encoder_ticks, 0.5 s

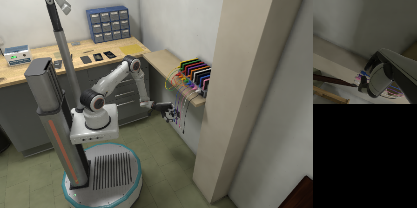R joints -40 66 103 -134 95 60, 619 105 622, 33 -92 -20, 94 33 4, 10, tips 25 44 155, 25 90 157, 9 61 105, -14 57 94, -30 55 84. Torso joints 392. Base. Camera 271 -1060 1728, 13 78 -61, 98 -18 -1
1593,2799,3222,525,3125,2734,10,25,44,155,25,90,157,9,61,105,-14,57,94,-30,55,84,392,0,0,2048

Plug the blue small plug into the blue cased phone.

1593,2798,3223,524,3126,2734,0,24,51,155,26,80,157,9,62,106,-14,58,93,-30,55,84,392,0,0,2048
